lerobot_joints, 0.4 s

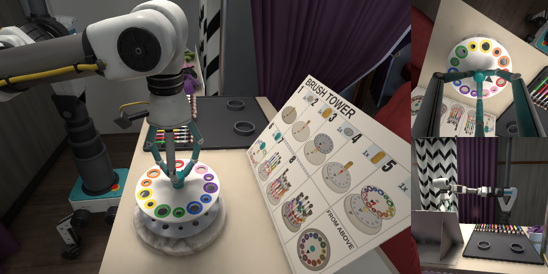R joints 133 84 -117 75 -88 100 84, 467 -608 123, 2 3 -100, 7 100 3, 23, tips 0 -18 198, 15 9 199, -15 9 199. Torso joints 282. Base. Camera 489 -973 466, 9 83 -56, 99 -11 0
{"j1.pos": 133.2, "j2.pos": 84.1, "j3.pos": -117.5, "j4.pos": 75.0, "j5.pos": -87.8, "j6.pos": 100.0, "j7.pos": 84.2, "grip.pos": 13, "thumb_x.pos": 0.0, "thumb_y.pos": -18.1, "thumb_z.pos": 197.8, "index_x.pos": 15.4, "index_y.pos": 8.8, "index_z.pos": 199.0, "middle_x.pos": -14.7, "middle_y.pos": 9.1, "middle_z.pos": 198.8, "t1.pos": 282.3, "forward.pos": 0.0, "left.pos": 0.0, "turn_left.pos": 0.0}

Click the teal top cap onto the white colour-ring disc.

{"j1.pos": 132.1, "j2.pos": 84.4, "j3.pos": -117.7, "j4.pos": 75.2, "j5.pos": -87.6, "j6.pos": 98.6, "j7.pos": 84.2, "grip.pos": 22, "thumb_x.pos": 0.0, "thumb_y.pos": 12.9, "thumb_z.pos": 185.7, "index_x.pos": -26.8, "index_y.pos": -16.6, "index_z.pos": 175.1, "middle_x.pos": 26.8, "middle_y.pos": -16.7, "middle_z.pos": 174.2, "t1.pos": 282.1, "forward.pos": 0.0, "left.pos": 0.0, "turn_left.pos": 0.0}
